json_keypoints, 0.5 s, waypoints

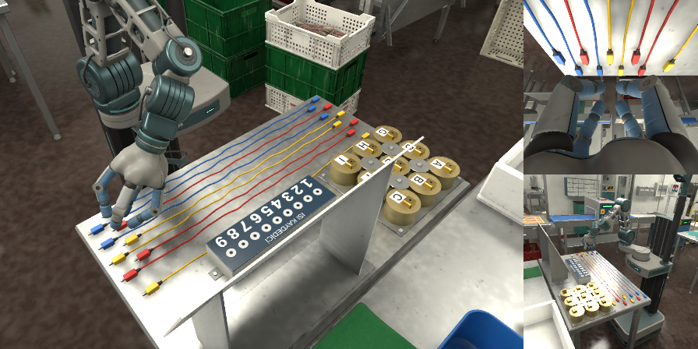R 436 -307 93, 0 -60 -80, 70 -57 42, 31, tips 0 -25 157, 25 0 158, 0 25 158, -25 0 158. Base. Camera 1009 -427 717, -53 46 -71, 66 75 -1
{"arm": {"points": [436.3, -235.2, 189.6, 418.0, -292.1, 82.4, 453.8, -321.4, 104.0], "thumb": [0.0, -25.0, 157.4], "index": [25.1, 0.0, 157.5], "middle": [0.0, 25.1, 157.5], "ring": [-25.0, 0.0, 157.5]}, "base": [0.0, 0.0, 0.000]}

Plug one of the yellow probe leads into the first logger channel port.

{"arm": {"points": [437.7, -230.0, 120.3, 419.1, -287.6, 13.6, 454.9, -316.9, 35.4], "thumb": [0.0, -24.5, 157.6], "index": [25.4, 0.0, 157.6], "middle": [0.0, 25.4, 157.6], "ring": [-25.3, 0.0, 157.6]}}
